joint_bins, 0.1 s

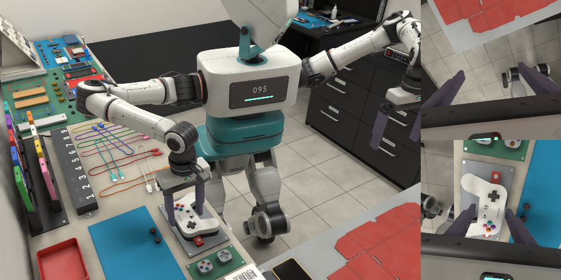R joints 124 62 -119 110 -75 87 31, 421 -317 44, 0 0 -100, 22 -98 0, 72. L joints -30 132 44 97 126 -92 33, 429 313 175, 0 0 -100, 0 -100 0, 128. Torso joints 208. Base. Camera 1082 -444 766, -78 23 -57, 28 96 0

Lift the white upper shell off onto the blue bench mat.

128 128 128 128 128 128 128 145 128 128 128 128 128 128 128 255 128 128 128 128
